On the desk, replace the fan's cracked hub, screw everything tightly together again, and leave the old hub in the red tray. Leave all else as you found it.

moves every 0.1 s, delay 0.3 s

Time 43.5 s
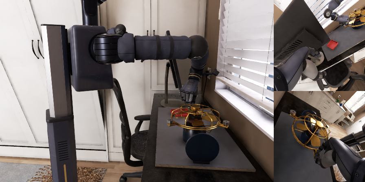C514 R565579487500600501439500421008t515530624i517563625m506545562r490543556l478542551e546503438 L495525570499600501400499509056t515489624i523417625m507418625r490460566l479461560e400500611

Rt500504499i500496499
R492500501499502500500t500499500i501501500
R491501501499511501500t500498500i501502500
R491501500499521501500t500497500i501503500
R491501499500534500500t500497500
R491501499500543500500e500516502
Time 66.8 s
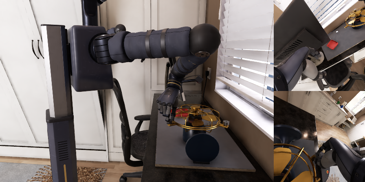C514 R529579442500600500440500420010t516528624i515563625m506545562r490543556l478541551e537498391 L495525570499600501400499509056t515489624i523417625m507418625r490460566l479461560e400500611

R499500498500512500500t500497500i500502500
R499501499500523500500t500497500i500503500e502501504
R498501499500536500500t501496500i500504500
R498501499500546500500t500498500i500505500m500499503r500499502l500499502
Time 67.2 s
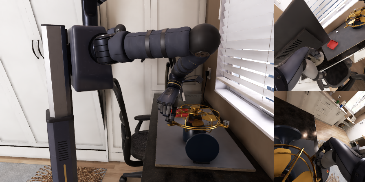C514 R530579442500600500437500422012t516527624i515564625m506545563r490543556l478541551e537498390 L495525571499600501400499509056t515489624i523417625m507418625r490460566l479461560e400500611

R498501498500551500500m500498507r500499504l500499503e489508483
R499501498500552500500t499500500m500498507r500497505l501498506
R498500498500551500500m500500507r500499506l500500504e483505479
R498500498500551500500r500500504l500500502
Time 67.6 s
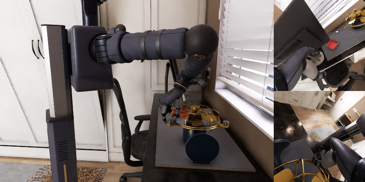C514 R529579442500600500405500470018t516524624i515569625m506544564r490542557l478541552e532499382 L495525571499600501400499509056t515489624i523417625m507418625r490460566l479461560e400500611

R498500498500551500500m500500502r500501503l500500502
R498501498500551500500m500500502r500500502
R497501498500551500500r500500502
R497501498500551500500l501500501
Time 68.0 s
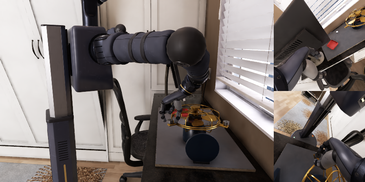C514 R530579442500600500412500547018t516524624i515570625m506543572r490541563l478540556e518503366 L495525570499600501400499509056t515489624i523417625m507418625r490460566l479461560e400500611

R497500499500549500500r500500501l501500501
R497500499500546500500
R498501499500539500500l500499501
R498501499501531500500
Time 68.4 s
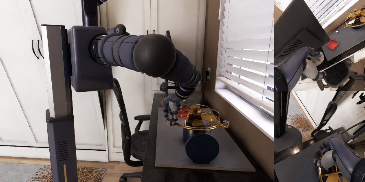C514 R530579442500600500470500595018t516524624i515570625m506543574r490541565l478540558e498507353 L495525570499600501400499509056t515489624i523417625m507418625r490460566l479461560e400500611

R498501500501519500500
hold
R498501499
hold
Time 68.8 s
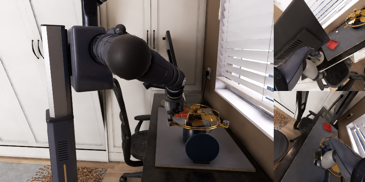C514 R530579442500600500523500597018t516524624i515570625m506543574r490541566l478539559e484508348 L495525570499600501400499509056t515489624i523417625m507418625r490460566l479461560e400500611

Ri500498500
Rt500503501i500495500
hold
R498501498500499500500t500504500i500495500
Rt499505500i500496500
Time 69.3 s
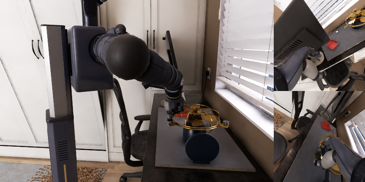C514 R530579442500600500526500597017t516524624i515570625m506543574r490541566l478539559e483508348 L495525570499600501400499509056t515489624i523417625m507418625r490460566l479461560e400500611

R498501498500499500500t499504499i500496499
R498501498500499500500t500510498i501490497m500500498r500500498l501501498
R498501498500492500500t501515495i502484494m500500497r500500497
R498501498499481500500t502515495i503483494m500500497l501501497
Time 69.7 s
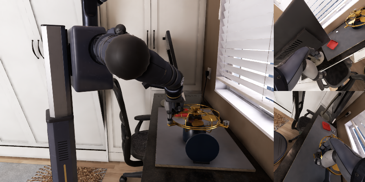C514 R530579442500600500525500597010t515529625i515565626m506543574r490541566l478539559e483508348 L495525570499600501400499509056t515489624i523417625m507418625r490460566l479461560e400500611

R498501498499470500500t501516495i503482494m500500497r500500497
R498501498500461500500t501516495i504480494m500500497r500500497l500500498
R498501498500455500500i503480493m500500497r500500497l500500498
R497501498500451501500t501516495m500500497r500500497l500500498e568493533
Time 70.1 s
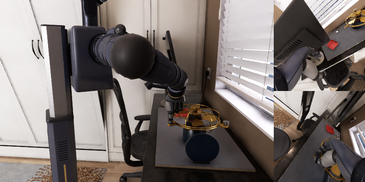C514 R530579442500600499498501600007t516532624i515564625m507543570r490541563l479540556e489508350 L495525570499600501400499509056t515489624i523417625m507418625r490460566l479461560e400500611

R497501498500448501500m500500497l500501498
R498501498500448500500m500500497r500501497l500501498e567490545 Le520499503
R497501499500448500500
R498500498499449500500t501517494m500501498l500501498
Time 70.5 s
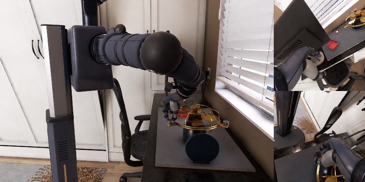C514 R530579442500600500440500580007t515532624i515564625m507544567r490540560l479540554e502506355 L495525570499600501400499509056t515489624i523417625m507418625r490460566l479461560e400500611

R497501498499449500500m500501498r500501498e550494552
R497501498500449500500
R498501498499448500500
R498501498499449500500e533496548
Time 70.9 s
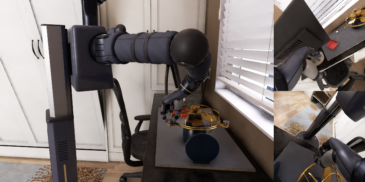C514 R530579442500600500401500514008t515531624i515563625m507544564r490541557l478541552e521503369 L495525571499600501400499509056t515489624i523417625m507418625r490460566l479461560e400500611

R498501498500454500500
R498501498500464500500
R498501498499477499500e514498526
R498501498499490499500
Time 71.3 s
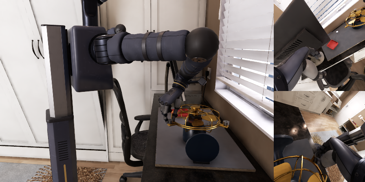C514 R530579442500600501424500435008t515530624i515563625m507545563r490542556l478542551e535501386 L495525571499600501400499509056t515489624i523417625m507418625r490460566l479461560e400500611

hold
R499501498500500500500t502520493i503483494r499501500
hold
hold
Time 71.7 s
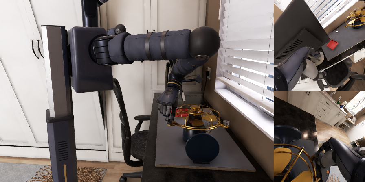C514 R530579442500600500440500420008t515530624i515562625m507545563r490542556l478542551e537500390 L495525571499600501400499509056t515489624i523417625m507418625r490460566l479461560e400501611

Rt501511497i502490497
R498500498500503500500t500501500i500499500
R498500498500512500500t500499500i500501500
R499501498500524500500t500498500i500503500
R499501498500537500500t500497500i500504500
R498501499500547499500t501497500e493505489
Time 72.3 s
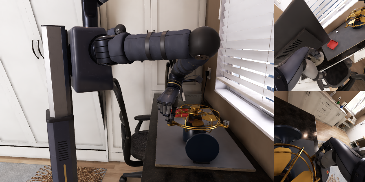C514 R530579442500600500438500422010t515528624i515563625m507545563r490543556l478542551e536500389 L495525571499600501400499509056t515489624i523417625m507418625r490460566l479461560e400501611

R498501499500551499500
R499500498500552500500t500498500i500502500m500499504r501498503l501498502
R499501498500552500500i500502500m500498507r500499503l501497503e484505481
R498501498500551500500m500498507r500498506l500498505
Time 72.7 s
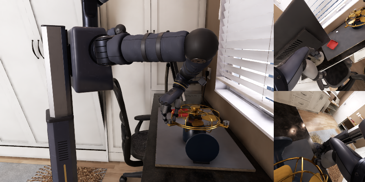C514 R529579442500600500408500461015t515525624i515567625m507545563r490543556l478542551e531502381 L495525570499600501400499509056t515489624i523417625m507418625r490460566l479461560e400501611

R498501498500550500500i500501500m500500506r500499505
R498501498500551500500i500501500m499501505r500500503l501500503
R498500499500552500500m500500502r500500502l501500502
R497500499500551499500m500501502r500500502
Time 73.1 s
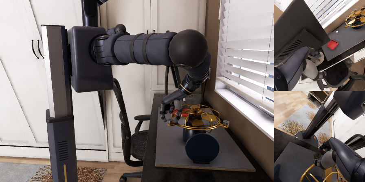C514 R530579442500600500412500547017t515524624i515569625m507542570r490541561l478539555e513505362 L495525570499600501400499509056t515489624i523417625m507418625r490460566l479461560e400501611

R497501499500548499500r500500502l500500502
R497501499501545500500r500500502e485504495
R497500499501539500500
R498500499500531500500
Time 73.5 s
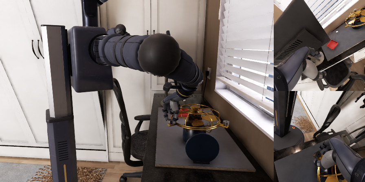C514 R530579442500600499462501592018t515523624i515570625m507543573r490540564l479539558e498507353 L495525570499600501400499509056t515489624i523417625m507418625r490460566l479461560e400501611

R498501499500519500500
hold
R498501499500501500500
hold
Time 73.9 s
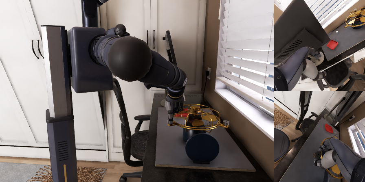C514 R530579442500600500519500598018t515523624i515570625m507544574r490540566l478539559e484509348 L495525570499600501400499509056t515489624i523417625m507418625r490460566l479461560e400501611

Rt500501500
Rt500505500i500496500
R498501499
R498501499500499500500t500504500i500496500
Rt500504500i500496500
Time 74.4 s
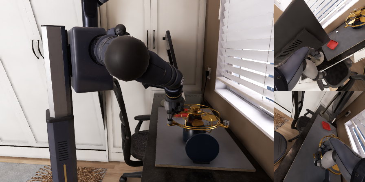C514 R530579442500600500526500597018t515524624i515570625m507544574r490540566l478539559e483509348 L495525570499600501400499509056t515489624i523417625m507418625r490460566l479461560e400501611

R498502499500499500500i500496500
R498502499500498500500t500504499i500495499
R498502498500491500500t501512496i502489496m500500497r500500497l500501498
R498501498500482500500t502519494i503482494l501500497
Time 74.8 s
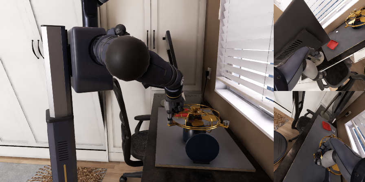C514 R530579442500600500525500597012t515528624i515566625m507544574r490540566l478539559e483509348 L495525570499600501400499509056t515489624i523417625m507418625r490460566l479461560e400501611

R498501498500470500500m500500497r500500497l501501497
R498501499500459501500t501518494i502481494m500500497r500500497l501501498
R498501499500453501500m500500497l501501498
R498501499500450500500m500500497r500500497l500500498e568493533
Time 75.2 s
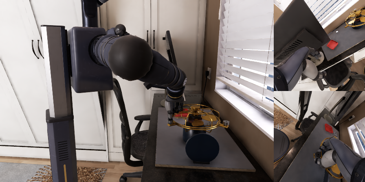C514 R530579442500600500511500599009t516530624i516565625m507544572r490540563l479539557e486508349 L495525570499600501400499509056t515489624i523417625m507418625r490460566l479461560e400501611

R498501499500449500500m500500497l500500498
R498501499500448500500m500500497r500501497l500500498e566490545 Le520500503
R498501499500448500500
R498501498500449500500i503483494m500500497r500501498l500501498
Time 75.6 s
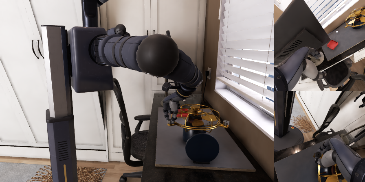C514 R530579442500600500438500579008t515531624i515565625m507544568r490540560l479540554e508506358 L495525570499600501400499509056t515489624i523417625m507418625r490460566l479461560e400500611

R498501499500449500500e549492551
R498501499499449500500
R498501498499449499500m500501499r499501499l500501499
R498501499500449499500e532496549
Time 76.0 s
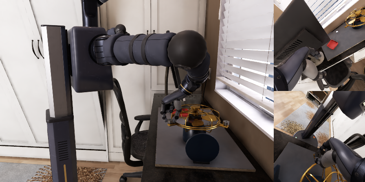C514 R530579442500600501402500522008t515530624i515564625m507544565r490541558l479540552e521504369 L495525571499600501400499509056t515489624i523417625m507418625r490460566l479461560e400501611

R498501499499454500500
R498501498499465500500
R498501498500479500500
R498501498500491500500
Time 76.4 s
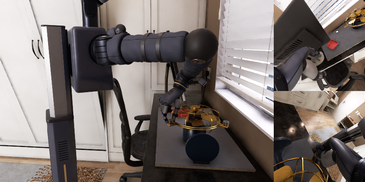C514 R530579442500600501415500447009t515530624i515564625m507545563r490542556l478542551e533501384 L495525571499600501400499509056t515489624i523417625m507418625r490460566l479461560e400501611

hold
hold
R498501499
Rt501510498i501492498
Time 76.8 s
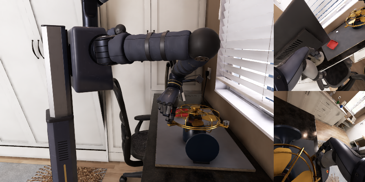C514 R530579442500600500440500420009t515530624i515563625m507545563r490542556l478542551e537501389 L495525571499600501400499509056t515489624i523417625m507418625r490460566l479461560e400501611

Rt500499500i500499500
R498501499500507499500t500498500i500501500
R498501499500517499500t500498500i500503500e503500506
R499501499500529500500t500497500i500504500
R499500499500542500500i500503500
R498501498500550500500t500497500i500502500m500499504r500499502l500499501e491506486
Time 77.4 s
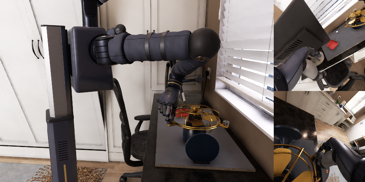C514 R530579442500600500437500423012t514528624i515564625m507545563r490542556l478542551e536501389 L495525570499600501400499509056t515489624i523417625m507418625r490460566l479461560e400501611

R499501498500552500500i500502500m500498507r500499504l501498505
R499501498500552500500t501499500m500498507l500499504
R498501498500551500500t501499500m499500506r500499506l501498504e481504479
R498500498500551500500m499501504l501498503
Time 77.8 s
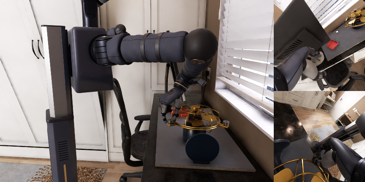C514 R530579442500600500404500471016t514525624i515568625m507545564r490542557l478542551e530502379 L495525571499600501400499509056t515489624i523417625m507418625r490460566l479461560e400501611

R498500499500551500500m500500502r500499505l501499503
R497501498500551500500m500500502r500500502
R497501498500551500500r500500502l500500502
R498500498500550500500
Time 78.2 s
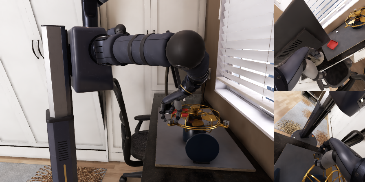C514 R530579442500600500417500556018t515524624i515570625m506543573r490540564l479539557e511506360 L495525570499600501400499509056t515489624i523417625m507418625r490460566l479461560e400501611

R498500499500547500500l500500501
R497501500500542500500e490503497
R497501500500535499500
R498500499500525499500
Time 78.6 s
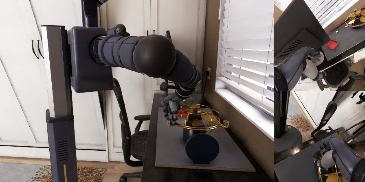C514 R530579442500600499479500598018t515523624i515570625m506543574r490540566l478539559e491508350 L495525570499600501400499509056t515489624i523417625m507418625r490460566l479461560e400501611

R498501499501513500500
hold
hold
R497501498t500501500
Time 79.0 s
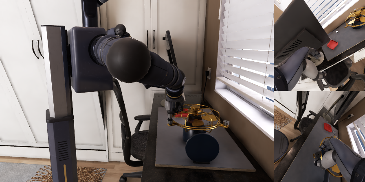C514 R530579442500600499522500597018t515523624i515570625m506543574r490540566l478539560e484510348 L495525570499600501400499509056t515489624i523417625m507418625r490460566l479461560e400501611

R497501497500499500500t500504500i500496500
hold
R498501498500499500500t500504500
Rt500503500i500496500
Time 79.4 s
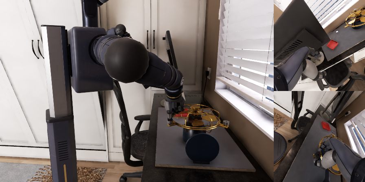C514 R530579442500600500526500597018t515524624i515570625m506543574r490540566l478539560e483510348 L495525570499600501400499509056t515489624i523417625m507418625r490460566l479461560e400501611

R498502499499497500500t500503500
R498502498499488500500t500499500i499500500
R498501498500477500500t500506498i500494498m500500499r500500499l501501499
R498501498500466501500t501513496i502486496m500500497r500500497l501500497
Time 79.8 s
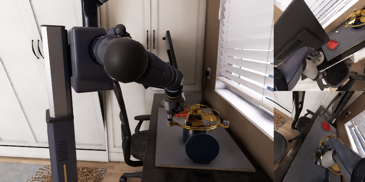C514 R530579442500600500525500597011t515528624i515566625m506543574r490540566l478539560e482510348 L495525570499600501400499509056t515489624i523417625m507418625r490460566l479461560e400501611

R498501499500458501500t501518495i503481494l501500497
R498501499500452500500t501515496m500500497r500500497l501500497
R497500499500449500500t501516495i503481494m500500497r500500497l501500497
R497500499500448500500m500500497r500500497e568489542 Le521501503
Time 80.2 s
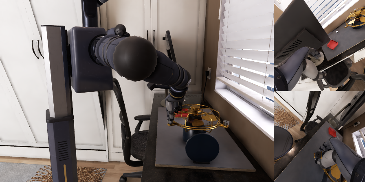C514 R530579442500600499493501600008t515532623i515565625m506543573r490540565l479539558e489509350 L495525570499600501400499509056t515489624i523417625m507418625r490460566l479461560e400501611

R498501499500449500500t502516495m500500497r500500497l500500498
R498501498500449500500t502518494i503483494m500500497r500501497l500500498
R497501498500448500500e554492551
R497501498499448500500m500500497r500501498l500501498
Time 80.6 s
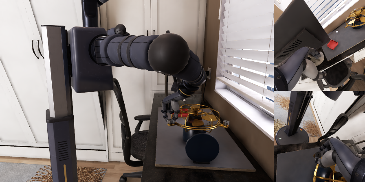C514 R530579442500600500427500568007t515531624i515563625m506543569r490540561l479539555e509506359 L495525570499600501400499509056t515489624i523417625m507418625r490460566l479461560e400501611

R497501498499449500500e542494551
R497501498499449500500
R497501498499450500500m500501498r500501499l500501499e531495548
R497501498499458500500
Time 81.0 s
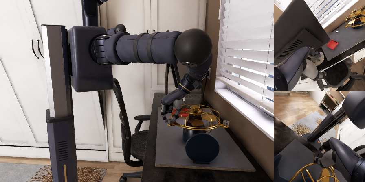C514 R530579442500600501401500486007t515531624i515563625m507544565r490541558l479540552e529502378 L495525570499600501400499509056t515489624i523417625m507418625r490460566l479461560e400501611

R498501498500469500500
R498501498500482500500t502518494m500501500r499501499l500501500
hold
hold
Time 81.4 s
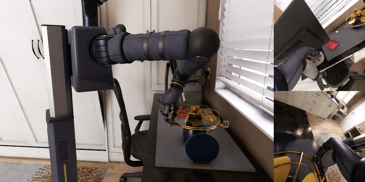C514 R530579442500600500432500427008t516531624i515563625m507544563r490542557l478541551e536500389 L495525571499600501400499509056t515489624i523417625m507418625r490460566l479461560e400501611

Rt501516495i502486495
R498501497500503499500t500507498i501494498
R498501497500512499500t500499500i500501500
R498501498500523500500t500498500i500502500
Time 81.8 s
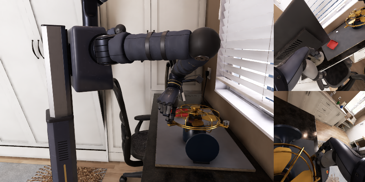C514 R530579442499600500440500420008t516531624i515563625m507545563r490542556l478542551e537501390 L495525571499600501400499509056t515489624i523417625m507418625r490460566l479461560e400501611

R498501498500537500500t501498500i500503500e497504495
R498501498500548499500t501497500i500504500
R499501498500552499500i500503500
R499500498500553500500i500501500e485504480
